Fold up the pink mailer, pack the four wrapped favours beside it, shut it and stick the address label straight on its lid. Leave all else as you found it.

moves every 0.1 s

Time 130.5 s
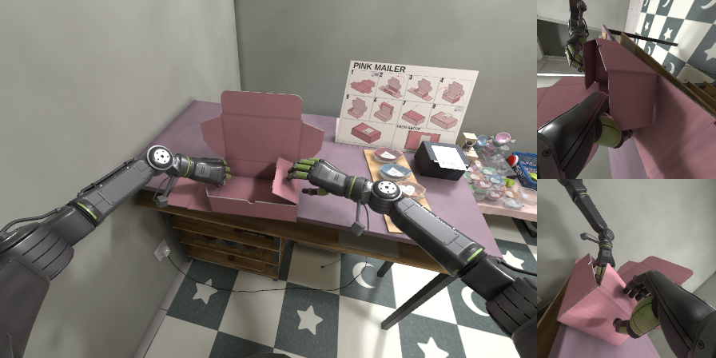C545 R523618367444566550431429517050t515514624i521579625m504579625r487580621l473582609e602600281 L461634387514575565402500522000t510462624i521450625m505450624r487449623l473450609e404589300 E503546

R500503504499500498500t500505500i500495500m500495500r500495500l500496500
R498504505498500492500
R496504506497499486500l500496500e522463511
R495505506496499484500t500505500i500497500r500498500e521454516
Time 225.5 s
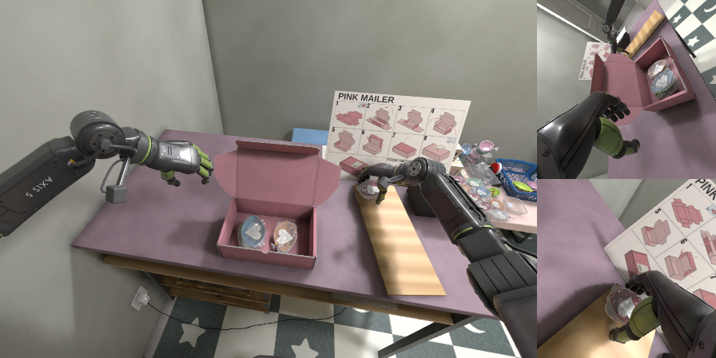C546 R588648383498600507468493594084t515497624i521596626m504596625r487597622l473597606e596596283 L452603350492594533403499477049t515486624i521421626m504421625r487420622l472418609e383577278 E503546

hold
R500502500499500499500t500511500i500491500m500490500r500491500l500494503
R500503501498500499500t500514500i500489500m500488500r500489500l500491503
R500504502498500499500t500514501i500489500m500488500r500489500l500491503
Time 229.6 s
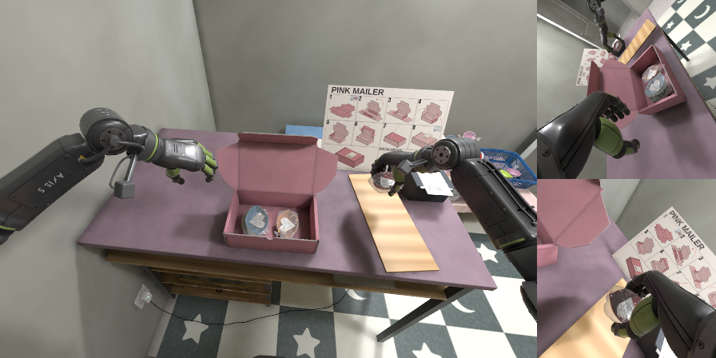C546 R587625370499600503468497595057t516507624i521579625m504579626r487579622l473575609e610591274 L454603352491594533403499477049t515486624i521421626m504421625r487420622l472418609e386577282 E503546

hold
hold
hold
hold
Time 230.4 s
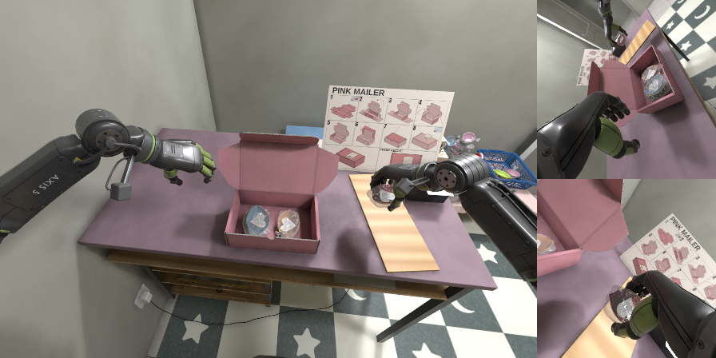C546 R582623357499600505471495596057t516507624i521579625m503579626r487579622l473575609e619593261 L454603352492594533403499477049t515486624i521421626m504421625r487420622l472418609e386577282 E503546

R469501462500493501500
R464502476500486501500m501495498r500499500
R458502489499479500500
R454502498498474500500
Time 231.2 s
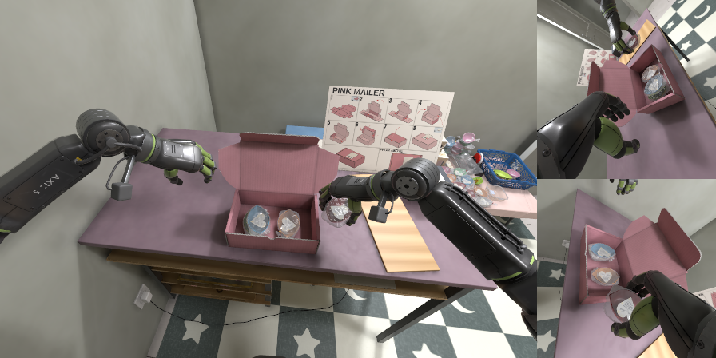C545 R544623342497600503421496562057t516507624i521579625m504579625r487580622l473575609e610597271 L454603352492594533403499477049t515486624i521421626m504421625r487420622l472418609e386577283 E503546

R454507508499472500500
R455511513500473500500
R456514516500473500500
R460515517500474500500
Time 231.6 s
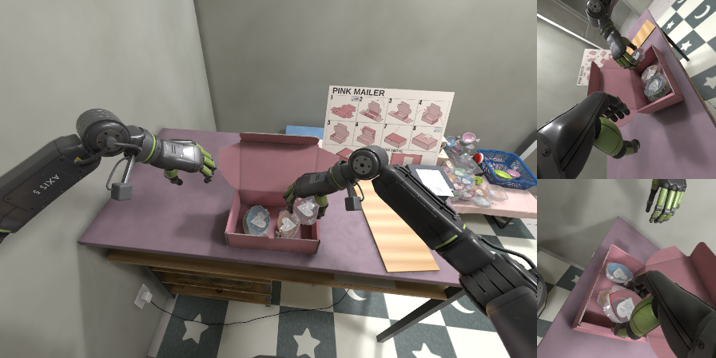C545 R524627347496600500403496525057t516507624i521579625m504579625r487580622l473575609e594598286 L454603352492594533403499477049t515486624i521421626m504421625r487420622l472418609e386577282 E503546

R475510512501483500500
hold
hold
hold
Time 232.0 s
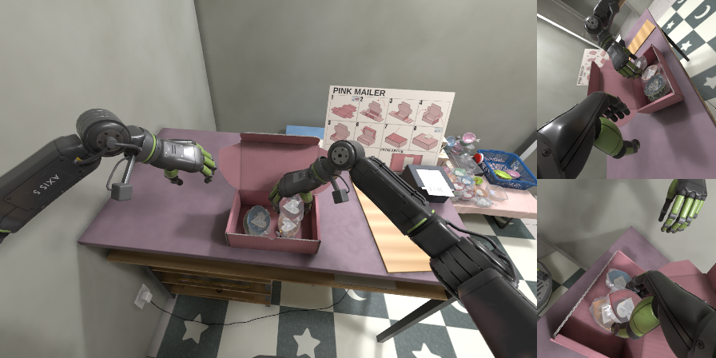C546 R517629349497600500401497510057t516507624i521579625m504579625r487580622l473575609e587597291 L454603351492594533403499477049t515486624i521421626m504421625r487420622l472418609e387577282 E503546

hold
hold
R500503503
R501504504
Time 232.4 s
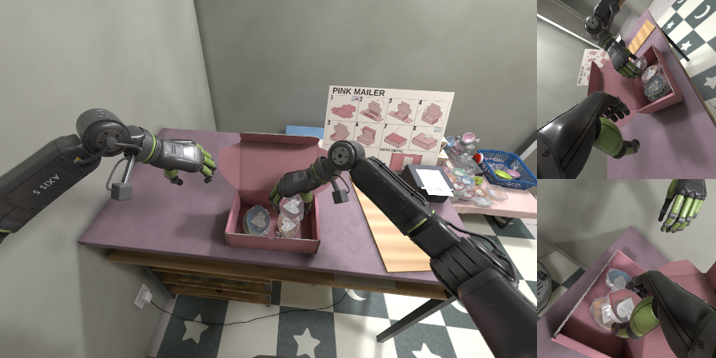C545 R517629350496600500401496510057t516507624i521579625m504579625r487580622l473575609e587597291 L454603352492594533403499477049t515486624i521421626m504421625r487420622l472418609e387577282 E503546

R502503504
R502502503
hold
hold
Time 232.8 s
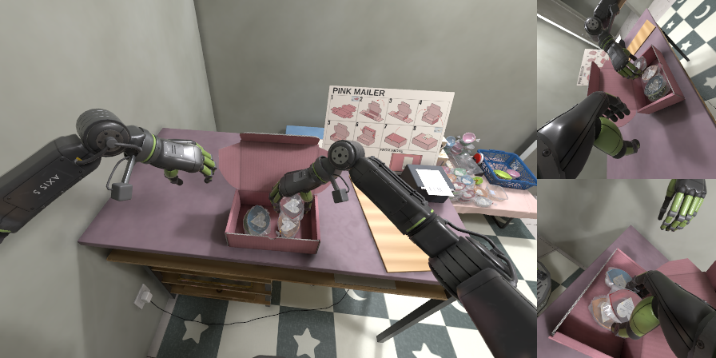C545 R517630351496600501401496510057t516507624i521579625m504579625r487580622l473575609e586597292 L454603352492594533403499477049t515486624i521421626m504421625r487420622l472418609e387577282 E503546

R500512501
R499522502
R500527501
R500526502
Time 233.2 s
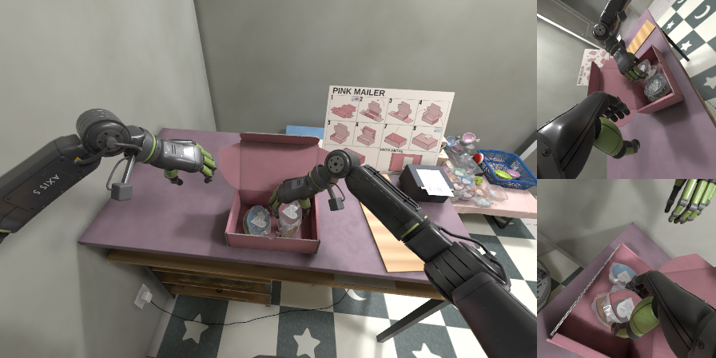C545 R517638351496600500401496510057t516507624i521579625m504579625r487580622l473575609e585599291 L454603352492594533403499477049t515486624i521421626m504421625r487420622l472418609e387577282 E503546

R501522501
R501517501
R501510501
hold
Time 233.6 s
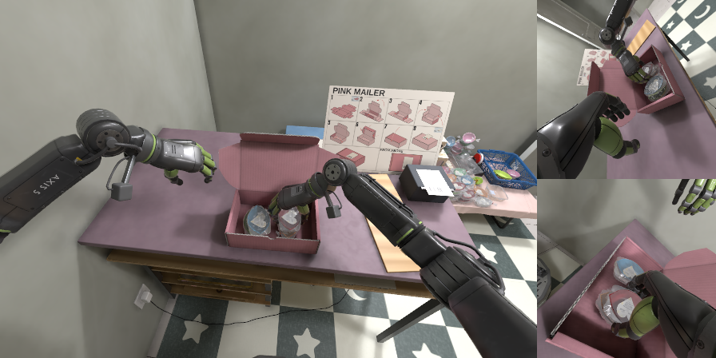C545 R517643351496600500401496510057t516507624i521579625m504579625r487580622l473575609e584601289 L454603352492594533403499477049t515486624i521421626m504421625r487420622l472418609e387577282 E503546

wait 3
R501501501
hold
R501501501
hold
hold
R502501501t500509500i499495500m500497500
R504500501t500503500i500498500m500499500r500499500
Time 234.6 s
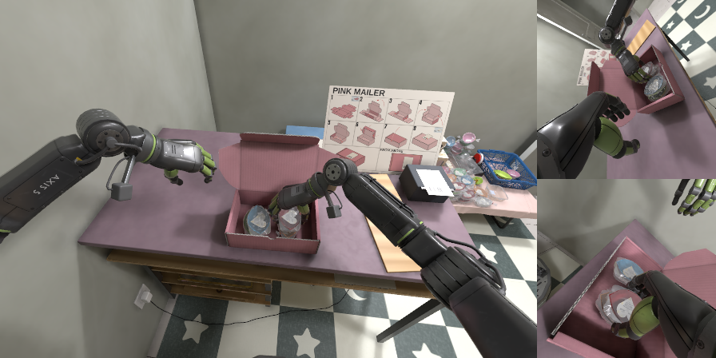C545 R517643351496600501401496510058t516507624i521580626m504580625r487580622l473575609e584601289 L454603352492594533403499477049t515486624i521421626m504421625r487420622l472418609e387577282 E503546

R504496501499500500500t500499500i500501500m500501500r500501500l500501500
R504489500t500497500i500503500m500503500r500504500l500504500
R507475500499503500500t500496500i500505500m500505500r500506500l500506500
R513465499499508500500t500492500i500512500m500511500r500511500l500514499
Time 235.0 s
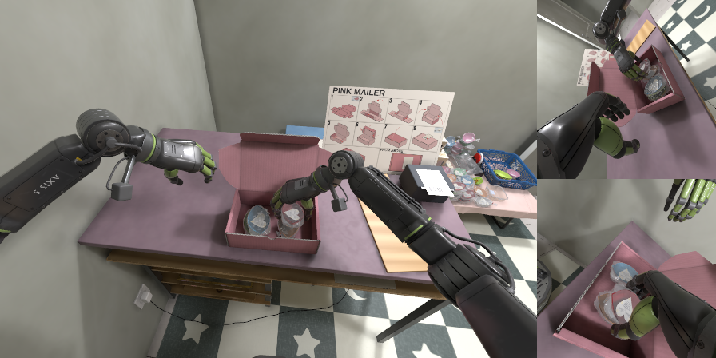C546 R519635350496600500401497513066t516503624i521584626m504584625r487585622l473581610e586599290 L454603352492594533403499477049t515486624i521421626m504421625r487420622l472418609e387577282 E503546

R523469496497514500500t499495500i500509500m500509500
R532478493495520500500t499500500m500505500
R538486492494524501500l500502500
R537490492495524501500t500503500l500502499
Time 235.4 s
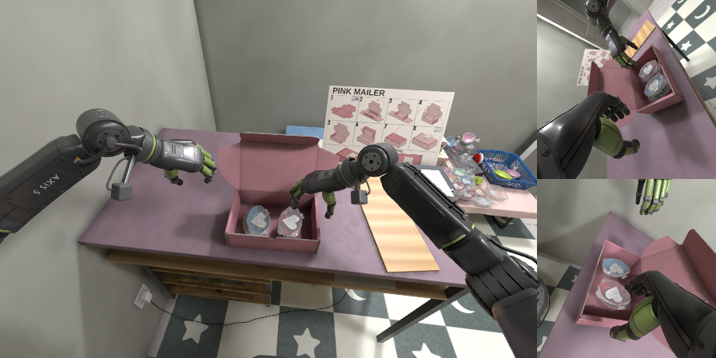C545 R533625346495600495410498543076t515501624i521591626m504591625r487592622l473592608e598597284 L454603352492594533403499477049t515486624i521421626m504421625r487420622l472418609e387577282 E503546

R524496496497515501500l500502499
R508500500
hold
hold
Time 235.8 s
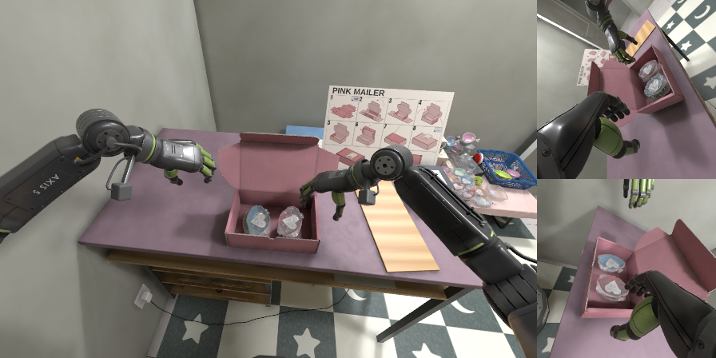C545 R536624345494600493414498551075t515502624i521591626m504591625r487592622l474590609e603597280 L454603352492594533403499477049t515486624i521421626m504421625r487420622l472418609e386577282 E503546

R501502501499500500500
hold
R509500501498505501500t500512500i500490500m500488500r500488500l499496500
R521496501495515504500l499496500
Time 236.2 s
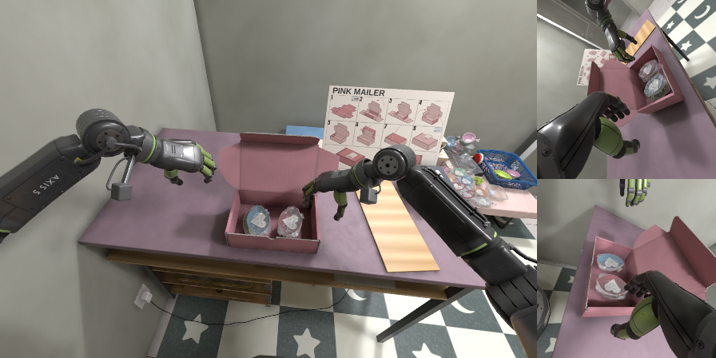C545 R539623345492599491417499556063t515508625i521586626m504585625r487585622l474586610e604597279 L454603352492594533403499477049t515486624i521421626m504421625r487420622l472418609e387577282 E503546

R528493501493522507500i500490500m500495500r500495500l499498500
R528492503492524510500i500496500m500497500r500497500l499502499
R526493505492524511500i500499500l499499498
R525493505491523512500t500506500i500498500m500496500
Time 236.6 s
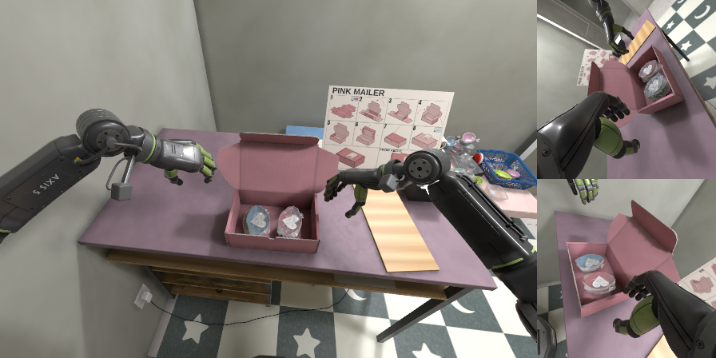C545 R549619346473595486443496582051t515514624i521580626m504579625r487580622l473582611e611596271 L454603352492594533403499477049t515486624i521421626m504421625r487420622l472418609e386577283 E503546

R524493506491523512500t500502500m500499500
R524494509491523511500t500499500i500499500
R523494516492522511500m500501500
R521495526492521512500
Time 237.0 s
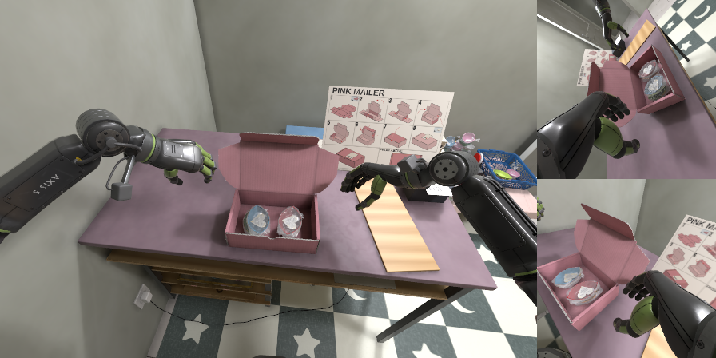C545 R558615351452587487473500596049t515515624i521579626m504579625r487580622l473582609e614596266 L454603352492594533403499477049t515486624i521421626m504421625r487420622l472418609e386577283 E503546

R520496538491520512500
R518497549491518512500
R516497556492518512500
R516498559493518512500
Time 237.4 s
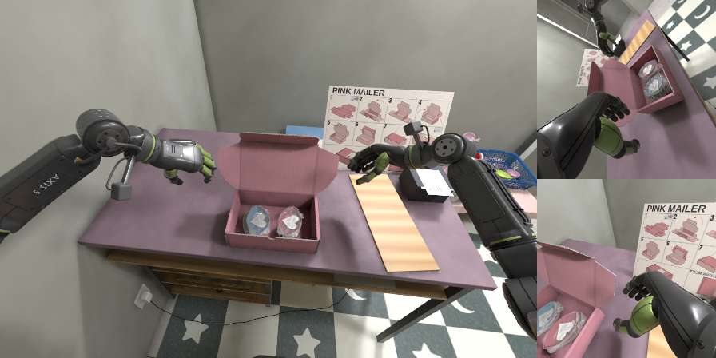C545 R565612372433574492500510599050t515514624i521579626m504579625r487580622l473582609e607595277 L454603352492594533403499477049t515486624i521421626m504421625r487420622l472418609e386577282 E503546

R512499546494514509500
R506500522497507504500
hold
hold
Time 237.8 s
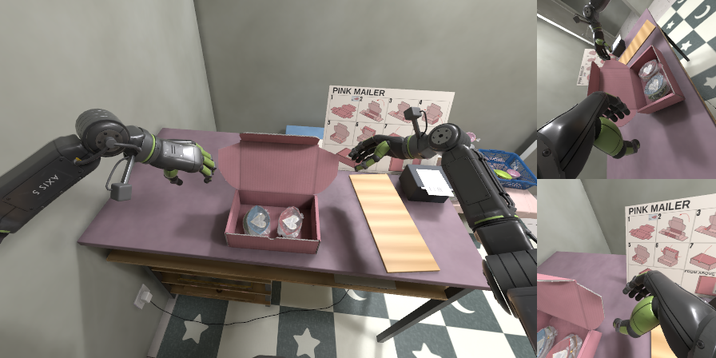C546 R567611380428569496509515599050t515514624i521579626m504579625r487580622l473582609e602592285 L454603351492594533403499477049t515486624i521421626m504421625r487420622l472418609e386577282 E503546

hold
hold
R502503503
R502503504
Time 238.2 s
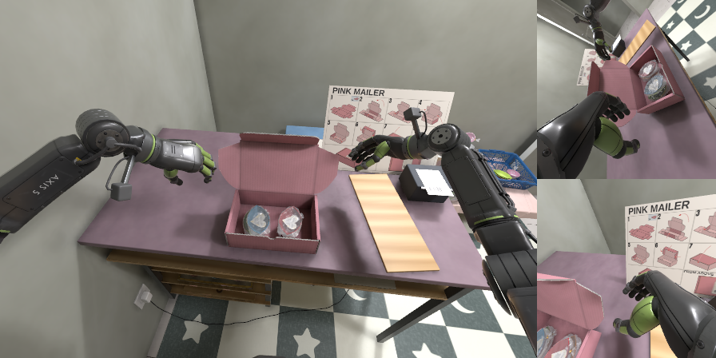C545 R567611380428570496509514599050t515514624i521579626m504579625r487580622l473582609e602592285 L454603352492594533403499477049t515486624i521421626m504421625r487420622l472418609e386577282 E503546

hold
hold
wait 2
L504501502501501499500
L508500502502503497500
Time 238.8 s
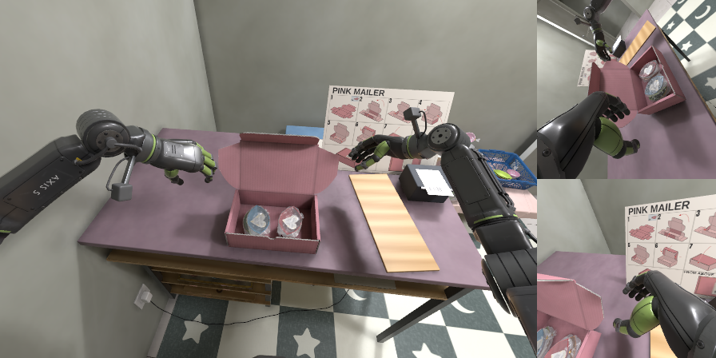C545 R567611381428570496509514599050t515514624i521579626m504579625r487580622l473582609e602592285 L454603352492594534402500478049t515486624i521421626m504421625r487420622l472418609e386577282 E503546

L513498503503505496500
L517497504505506494500
L521496504507508492500
L524493505510509490500
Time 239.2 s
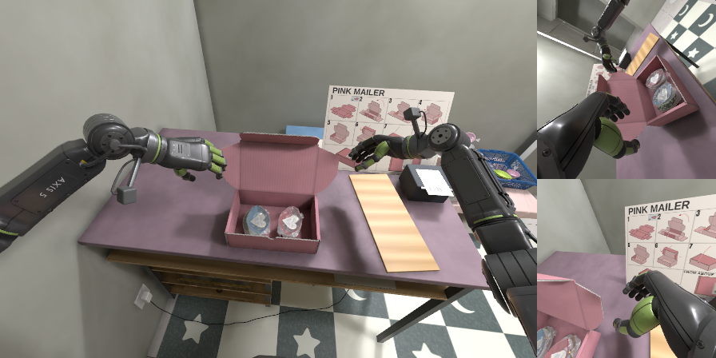C545 R567611381428570496509514599050t515514624i521579626m504579625r487580622l473582609e602592285 L461601353504591541401510488049t515486624i521421626m504421625r487420622l472418609e388580283 E503546

L527489507512509488500
L529487507513509486500
L529483508515508484500e502511495
L528479510517506483500e502512494
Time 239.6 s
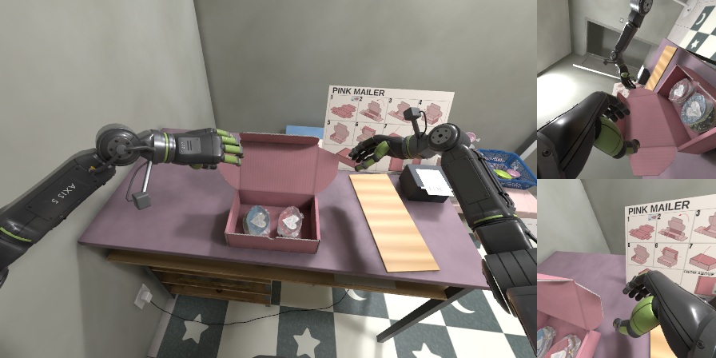C545 R567611381428570496509514599050t515514624i521579626m504579625r487580622l473582609e602592285 L476592357532575558406534507049t515486624i521421626m504421625r487420622l472418609e390585283 E503546

L525476511519503482500e504514494
L520473513520500481500e505517492
L514470516521496480500e507519491
L505469519521491479500e507519490
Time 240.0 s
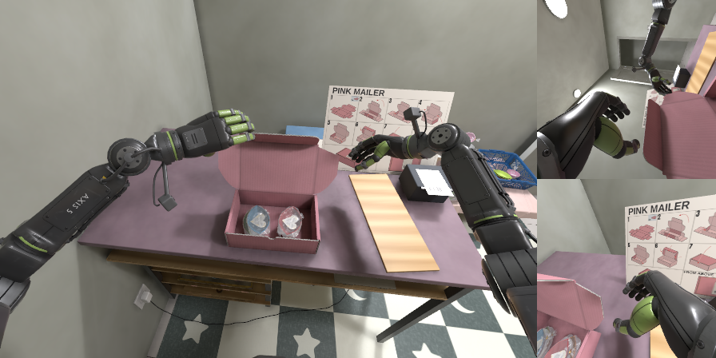C545 R567611381428570496509514599050t515514624i521579626m504579625r487580622l473582609e602592285 L484578363547542577419556519049t515486624i521421626m504421625r487420622l472418609e394593281 E503546

L495471522519486479500e508521489
L484475525515481479500e510522488
L473480527510477478500e511522487
L462490528503473478500e512522486
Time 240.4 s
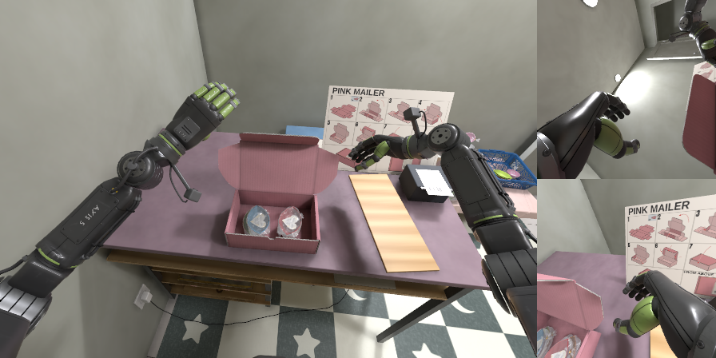C545 R567611381428570496509514599050t515514624i521579626m504579625r487580622l473582609e602592285 L476567373534515593434574513049t515486624i521421626m504421625r487420622l472418609e399602278 E503546

L458504528494474477500e512521487
L461515525487479477500e511516490
L469523521482485476500e509512492
L479527517479490475500e507508495
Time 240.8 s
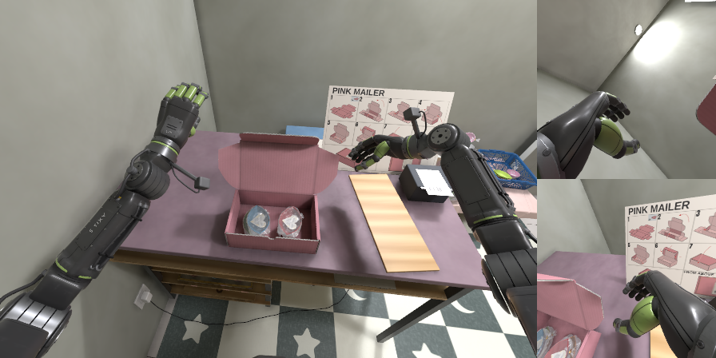C545 R567611381428570496509514599050t515514624i521579626m504579625r487580622l473582609e602592285 L457574384509528596468592476049t515486624i521421626m504421625r487420622l472418609e406609275 E503546

L488529513478495475500e505506497
L495530510477498475500e503504498
L500531507476500476500e502502499
L503531504477502477500e501501499
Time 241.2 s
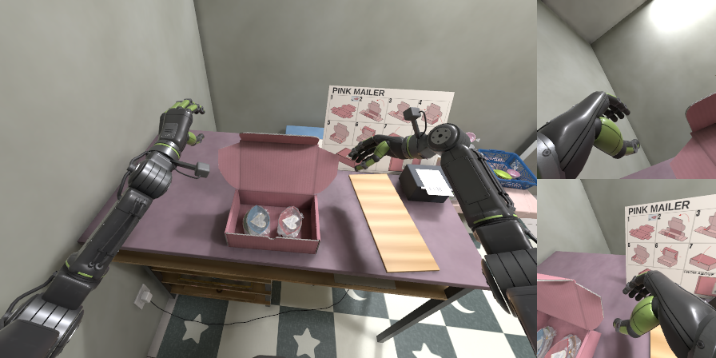C545 R567611381428570496509514599050t515514624i521579626m504579625r487580622l473582609e602592285 L455587387522554581502583445049t515486624i521421626m504421625r487420622l472418609e409612275 E503546

L505531502477502478500e499500499
L504531500476502480500e498499499
L502530498476503483500e496498499
L498529495476503486500e493497499
